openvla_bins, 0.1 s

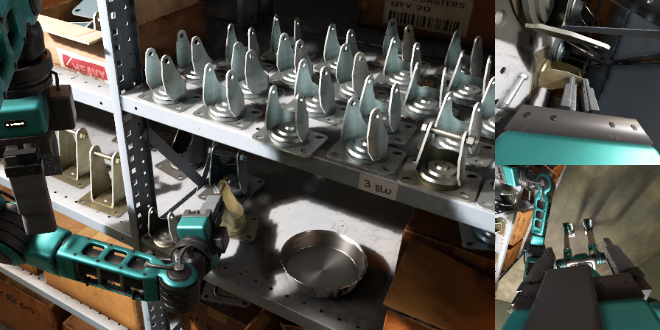R -217 28 571, -1 84 55, 23 53 -82, 94. L -60 76 989, 21 -53 82, -17 -85 -51, 12. Camera 684, 1 -84 -55

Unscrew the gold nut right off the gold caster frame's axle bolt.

128 128 128 128 128 128 255 127 128 127 128 125 134 21
